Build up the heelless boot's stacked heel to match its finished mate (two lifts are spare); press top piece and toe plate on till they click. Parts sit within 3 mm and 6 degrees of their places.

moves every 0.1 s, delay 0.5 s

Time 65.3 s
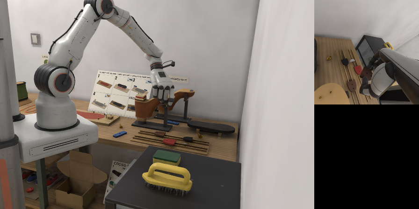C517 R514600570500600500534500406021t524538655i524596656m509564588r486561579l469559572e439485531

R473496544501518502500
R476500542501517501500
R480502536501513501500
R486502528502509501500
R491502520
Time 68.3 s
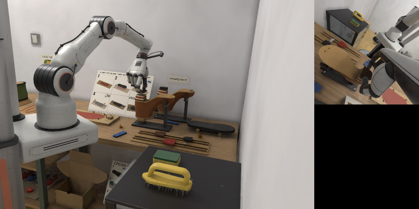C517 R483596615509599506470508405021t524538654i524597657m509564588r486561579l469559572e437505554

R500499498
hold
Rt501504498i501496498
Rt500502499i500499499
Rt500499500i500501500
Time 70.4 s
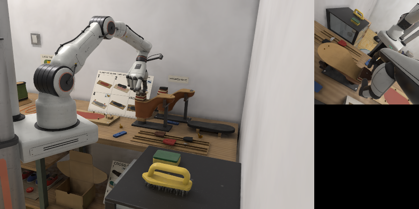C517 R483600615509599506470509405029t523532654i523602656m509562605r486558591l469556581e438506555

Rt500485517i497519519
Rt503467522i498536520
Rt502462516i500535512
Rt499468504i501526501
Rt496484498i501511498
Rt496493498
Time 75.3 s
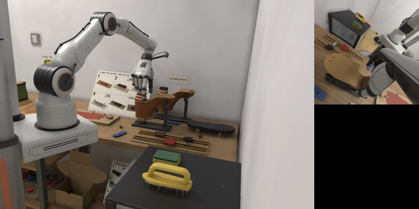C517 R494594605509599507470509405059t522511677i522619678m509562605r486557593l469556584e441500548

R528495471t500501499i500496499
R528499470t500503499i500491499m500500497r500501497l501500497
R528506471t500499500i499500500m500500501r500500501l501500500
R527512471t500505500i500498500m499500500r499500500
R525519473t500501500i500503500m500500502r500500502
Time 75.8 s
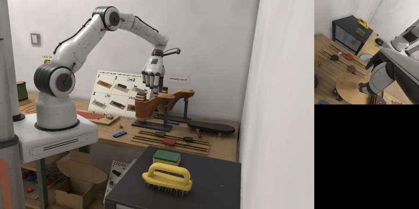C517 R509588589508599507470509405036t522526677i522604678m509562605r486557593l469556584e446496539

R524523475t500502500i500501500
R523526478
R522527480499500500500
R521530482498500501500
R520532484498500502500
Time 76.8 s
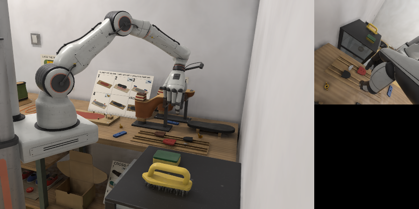C517 R537606563506600505469506405030t522531676i522602678m509562605r486557594l470556584e463505534

R508521497
R505515499
R502509500
R500503500
hold
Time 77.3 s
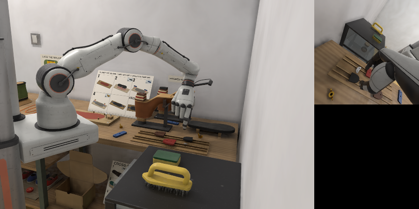C517 R546624558500600501469501405030t522531676i522602678m509562605r486557594l470556584e472522536

hold
hold
hold
hold
R499500500
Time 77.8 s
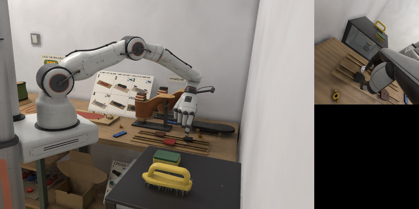C517 R548630557500600501469501405030t522531676i522602678m509562605r486557594l470556584e474526537

hold
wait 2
R501504500500499500500
R503509502
R502512502500499500500
R501512500500499500500
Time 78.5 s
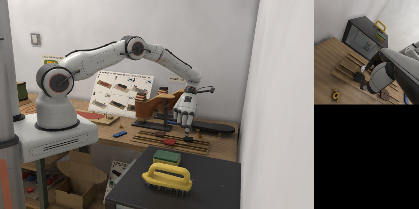C517 R548630557500600501469501405030t522531676i522602678m509562605r486557594l470556584e474526537

R500511499500499500500
R500508500
R500503502
R500500503
R501499504
R501499504
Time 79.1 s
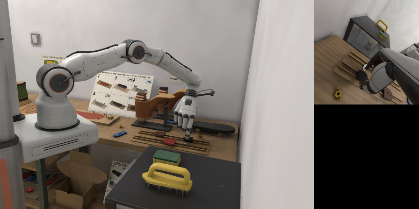C517 R549636558500600500471500404030t522531676i522602678m509562605r486557594l470556584e475531538

R500500501
R498501498
R498502498
R499503499
R500505499
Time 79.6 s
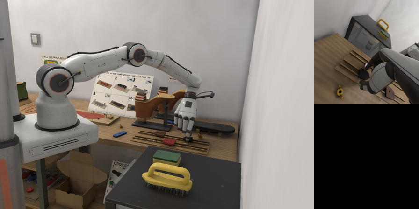C517 R549638560500600500471500404030t522531676i522602678m509562605r486557594l470556584e475533539

R500505499
hold
hold
R499499499
Rt500504500i500496500
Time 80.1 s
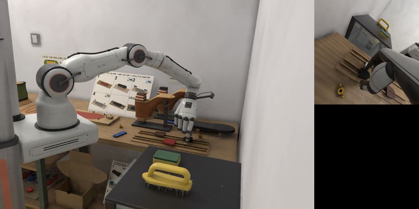C517 R549639560500600500471500404030t522531676i522602678m509562605r486557594l470556584e475534539

hold
Rt500504500i500496500
Rt500504500i500495500
hold
Rt499503500i499495500
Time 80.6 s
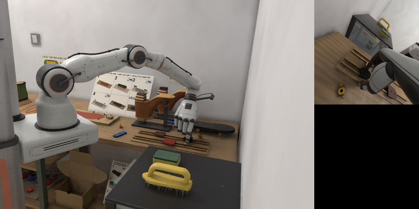C517 R549641560500600500471500404030t522531676i522602678m509562605r486557594l470556584e476535539

Rt500501500i500498500
Rt500505499i500494499m500500498r500500498l500500498
Rt501508498i501491497m500499495r500500496l500500496
Rt501509498i501490497l501500496
Rt500511498i501489498m500500495r500500496l501501496
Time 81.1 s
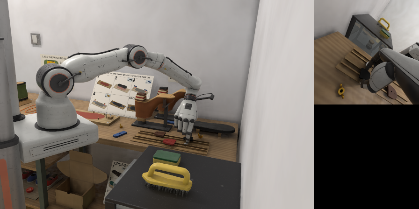C517 R549640560500600500471500404022t521536677i521597679m509562605r486557594l470556584e476535539

Ri501491498m500500495r499500496l501501496
Rt500507499i500494499r499500496
Rt500504499i500496499m500500496r500501496l500501497
Rm500501497r500501497
R498496500r500502498
R496490500
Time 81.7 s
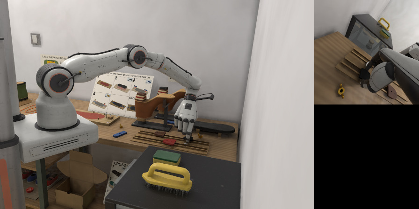C517 R549640560500600500471500404020t521537676i521595678m509561598r486557588l470557579e476535539

R490483500
R482478501
R473474503t501506499i501495499m500500501
R466471504500501500500t501507499i501494499m500501500
R461468505499502501500i501493499m500501499r499501498l500501499
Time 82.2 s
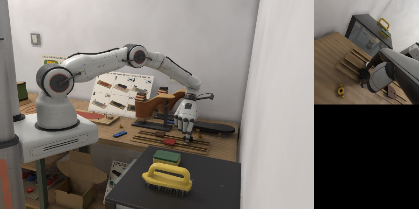C517 R549639560500600500471500404021t521537676i521595678m509562594r486559584l470558576e475533539

R459467506499502501500t500508498i501492498m500501497r499501497l500501498
R459466509499502501500t500509498i501490498m500501497l500501497
R461465510499503502500t500510498i501489498m500501497r500501497
R463464513i501490498r500502498
R464465516500502502500
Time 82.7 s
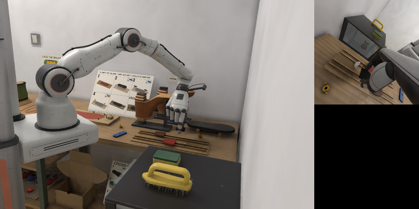C517 R534625562501600501470501405021t522537676i521596678m509563594r486559584l469558576e466513538

R464466519500503501500m500500499r500501499
R465468523
R466472529499502502500
R468478534499503502500
R470483539500503501500
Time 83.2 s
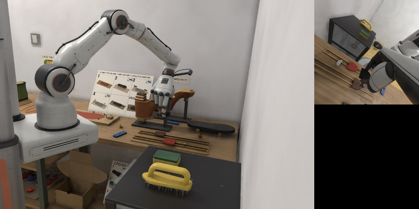C517 R513606569500600501467501406021t521537676i521595678m510564590r486561580l469559573e452497536

R472488542
R475492544501502501500
R477496545501502501500
R480498542501502501500
R484499535
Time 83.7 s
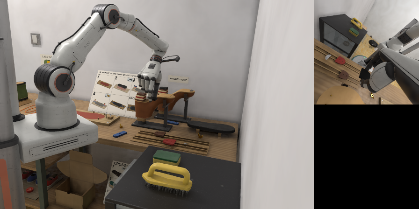C517 R496592586500600500463500407021t521537676i521595678m510564589r486561580l469559573e444495541

R489499527
R493499519
R496499511
R498499505
Rt500508498i501492498
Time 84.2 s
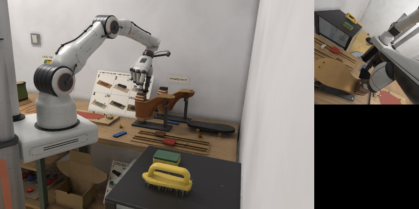C517 R485590609499600500460499409021t521537676i521595678m510564589r486561580l469559573e442508554

Rt500505499i501495499
Rt500504499i501496499m500499502r500499502l501500502
Rm500499504r500499503l501499503
R500499498r500499503
R500499497m500500503r500499502l501499502
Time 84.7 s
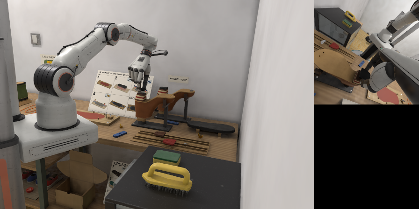C517 R483590615499600500460500408021t521537676i521595678m510564589r486561580l469559573e442513557

hold
R500499498
hold
hold
R500503498
R501507499500501500500m499499501r500500501
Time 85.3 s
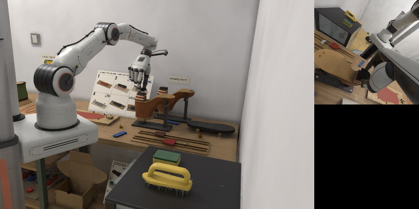C517 R483590615499600501460500408021t521537676i521596678m510563593r486559583l469558576e442513557

R501509499
R500508498
R499506498
R500504499i501494499
Ri500495499m500501500r500500499
R500500498
Rt500506499i500494499
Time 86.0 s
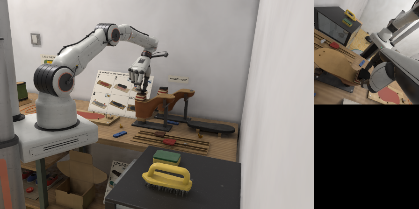C517 R483593615499600500459500409021t521537676i521596678m509562594r486559584l470558576e443514558

Rt501507499i501493499m500500499r499500499l500501499
Rt501505499i501494499
R500501498t500502500i500498500r500500499l501500500
Rt500499500i500501500m500500501r501500501l500499501
R500501498t500498500i500502500
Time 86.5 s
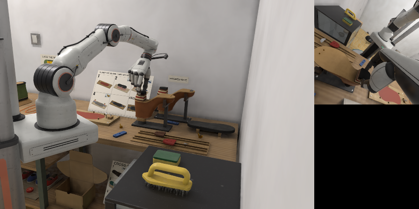C517 R483595615499600501459500409021t521537676i521596678m509563594r486559584l470557576e443514558

Rt500498500i500502500
Rt500497500i500502500
Ri500503500
hold
Rm500500503r499499503l501500502
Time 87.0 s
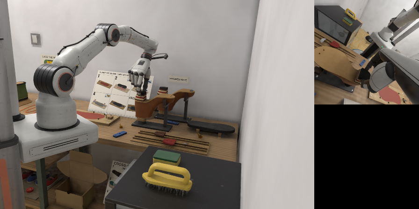C517 R483595615499600501459500409023t521535676i521597678m509563594r486559584l469557576e443514558

R500498498m500499507r499498506l501498504
R500493498m500500503r499498507l501498504
R499487498m500500503r500498504l501498504
R497483495500498500500m500500503r500500503l500500502
R495484490500495500500t501499500m500499505r500500503l501500503
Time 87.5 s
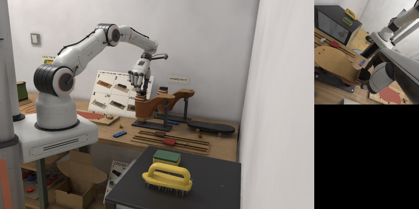C517 R483595615499600501459500409028t521533676i521601678m509563595r486559585l469557577e443514558

R492489485500493500500m500499504
R490496482500493500500m500500503l500500502
R491502484500495500500m500501502
R494506489
R497508495
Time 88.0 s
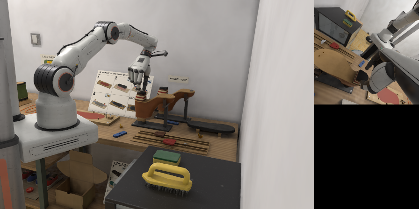C517 R482589613499600501462500407028t521532676i522601678m509561602r486557592l470555582e441509556

R499508498
R500508498
R500511498
R500513498t501499501
R500515497
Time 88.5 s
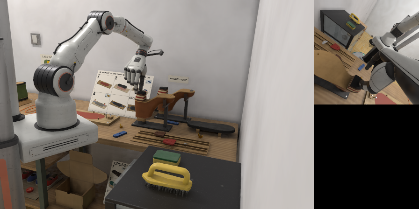C517 R478590607499600501469501405029t521532676i522601678m509562605r486557594l469555584e437501551

Rt502497502
R500515496t503496502
Rt503495502
hold
R500515497
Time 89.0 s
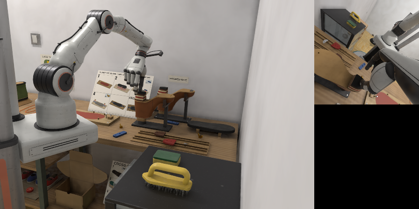C517 R478591608501600504469504405026t520534675i522601678m509562605r486557594l469555584e437500550

Rt504494503
R500514497
R500509497t505493503
R500503497t505492502
R500496498
R500489498
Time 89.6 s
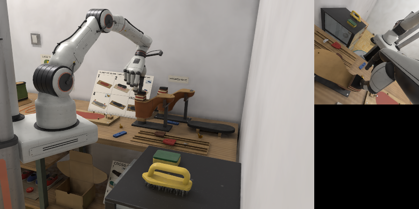C517 R478591608501600505469505405026t520534676i522601678m509562605r486557594l469555584e436499550

R500484498t499501499
R500484498t497504498
R499491498
Rt498503499
hold
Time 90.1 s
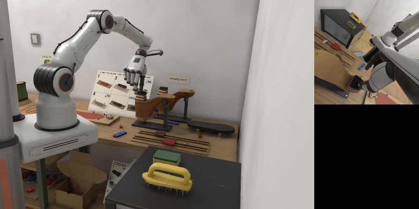C517 R478589607499600502469502405033t525527679i522601678m509562605r486557594l469555584e437500550

hold
hold
Rt499495501i499507501
R500499498t499481502i499520502
Rt500467501i500537500
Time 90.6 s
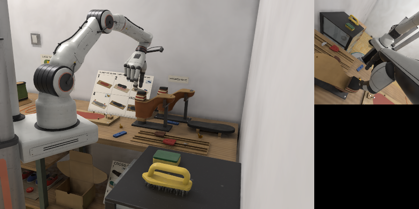C517 R478585607499600501469501405029t522532677i522601678m509562605r486557594l469555584e437500550

Rt501464499i501537497
Rt501473497i501525496
Rt500483497i500512497
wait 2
R502500496t500506501i500497501
R504501493t500512501i500492502
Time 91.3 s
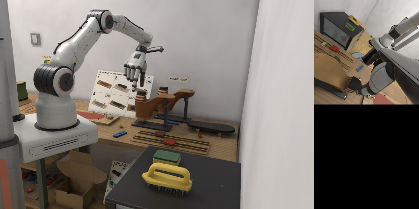C517 R478585607499600501469501405085t522496678i521641678m509562605r486557594l469555584e437500550

R506501491t500515501i500489502
R507502489500499500500t500513500i500489501
R510503486500497500500t500512500i500488500
R512504483500495500500t500513500i500489500
R514504480500493500500t500514500i500490500
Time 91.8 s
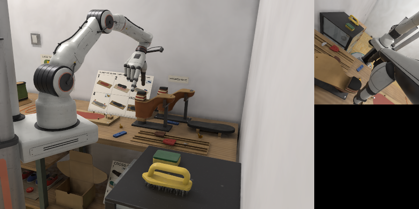C517 R478585606499600501469501405095t522488676i521647677m509562605r486557594l469555584e437499549

R515506479500490500500t500513500i500489500
R517507477500487500500t500510496i500489500
R518508475499485500500t500509492i500489499
R518508476499484499500t500509485i500489490
R519509476500483499500t501507485i501488483
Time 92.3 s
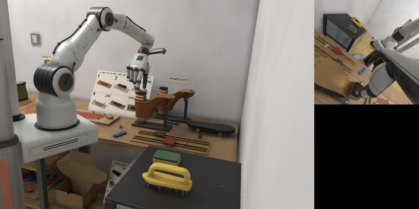C517 R484587600499600501475501403064t522510677i521628678m509562605r486557594l469555584e437496545

R519509476500483499500t500503492i502489481
R519510477500484499500t501506492i502490487
R519511478500484499500t502511495i502490495
R519512478499483499500t501506495i498506510
R519513479499483499500t501507498i499504506m500500498r500501498l501501499
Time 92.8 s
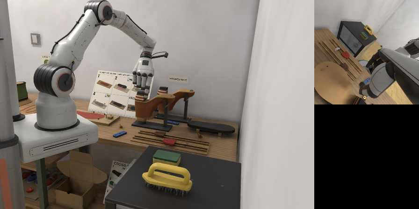C517 R492591589498600501498501400039t522526669i521611676m509562605r486557594l469555584e437490540

R520514480500484499500t500497500i501495497m500500501r500501500l501500500
R520515481500484499500t501502500i502492491m500500501
R520514481500484499500t500503500i501494494r500500501
R521514482500483500500t500500499i500497499
R522515482499483500500t500501499i501495499m500500498r500500498l500501499
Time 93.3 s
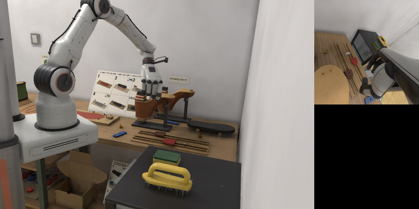C517 R502598576498600501530501405020t524538655i524596659m509562605r486557594l469555584e436485532

R522515483498483501500t500501500i500498500m499500500r500499500l500500501
R522515484498484502500t500501500i500499499l500501500
R523516485497484503500t500504500i500497499m500500498r500500498l500500498
R522516485496483503500t500500501i500500501m500500501r500501500l501500500
R522516485496483503500t500502500i500498500m500500499r500501499l501500500
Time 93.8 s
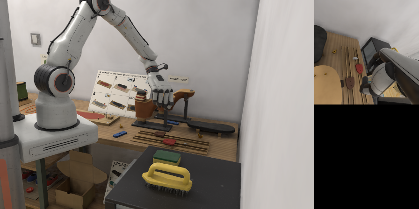C517 R515608565497600500561502421016t524539654i524593657m509562606r486557594l470555584e438482526

R522516485496484503500t500500501i499502501m500500502r500500502l500500502
R522517486496484502500i500501500l500500501
R521517486496484501500
R519517486497486501500
R517516487499489500500
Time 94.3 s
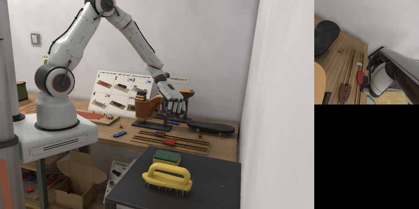C517 R525616558491599493581503441012t524542654i525589656m509562604r486557592l470556583e443484524

R515514488500492499500
R512512490500494499500
R509511492
R507509494500499499500
R504507497
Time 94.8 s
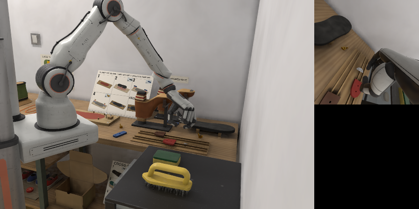C517 R537626549489598483595505469013t524542655i525591657m509561605r486557594l470556585e452489522

R502505498
R501503499
R500500499500500499500
hold
hold
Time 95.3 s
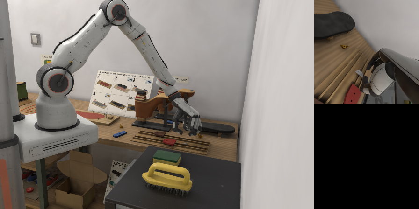C517 R543633544490598482597505476013t524542655i525591657m509561605r486557594l470556585e456491522

hold
hold
R500499500
R499499501
R499499500
